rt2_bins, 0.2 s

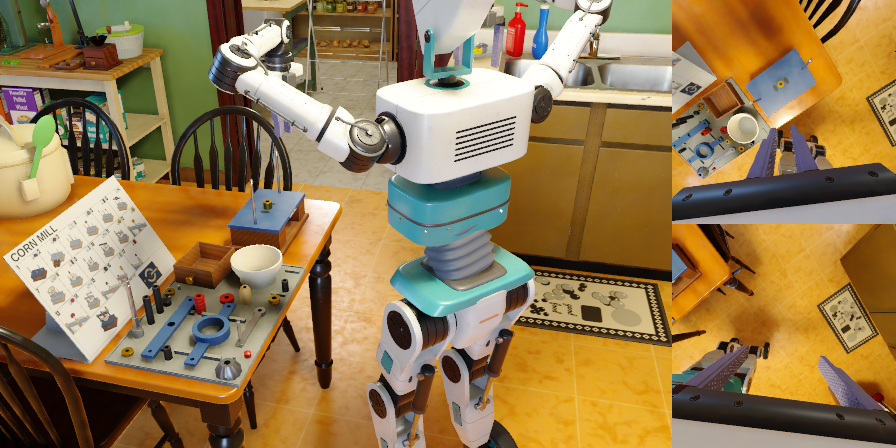R 364 -355 1215, 0 0 -100, 0 -100 0, 128. L 458 226 1120, 0 -1 -100, 30 -95 1, 24. Base. Camera -1011 911 1732, 76 -43 -49, -51 -86 -3

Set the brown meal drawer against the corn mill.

0 128 128 128 128 128 128 0 132 160 109 128 128 142 206 128 128 128
